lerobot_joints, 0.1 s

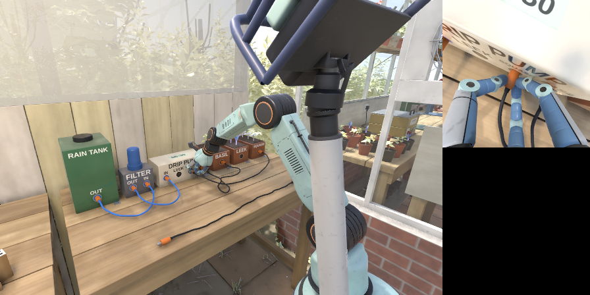R joints 13 22 90 27 26 72, 640 -107 49, 57 3 -82, -20 -96 -18, 6, tips 0 -24 145, 6 2 147, -3 2 145. Torso joints 134. Base. Camera -129 603 527, 61 -72 -32, -76 -65 1
{"j1.pos": 13.1, "j2.pos": 22.0, "j3.pos": 89.6, "j4.pos": 26.7, "j5.pos": 25.7, "j6.pos": 71.8, "grip.pos": 5, "thumb_x.pos": 0.0, "thumb_y.pos": -24.0, "thumb_z.pos": 144.8, "index_x.pos": 6.1, "index_y.pos": 2.1, "index_z.pos": 147.0, "middle_x.pos": -2.6, "middle_y.pos": 1.8, "middle_z.pos": 145.0, "t1.pos": 134.3, "forward.pos": 0.0, "left.pos": 0.0, "turn_left.pos": 0.0}

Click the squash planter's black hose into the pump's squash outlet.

{"j1.pos": 13.1, "j2.pos": 21.6, "j3.pos": 90.2, "j4.pos": 26.8, "j5.pos": 24.8, "j6.pos": 72.0, "grip.pos": 31, "thumb_x.pos": 0.0, "thumb_y.pos": 10.3, "thumb_z.pos": 124.3, "index_x.pos": -35.1, "index_y.pos": -20.2, "index_z.pos": 98.4, "middle_x.pos": 34.7, "middle_y.pos": -20.3, "middle_z.pos": 101.0, "t1.pos": 134.3, "forward.pos": -0.2, "left.pos": 0.0, "turn_left.pos": 0.0}
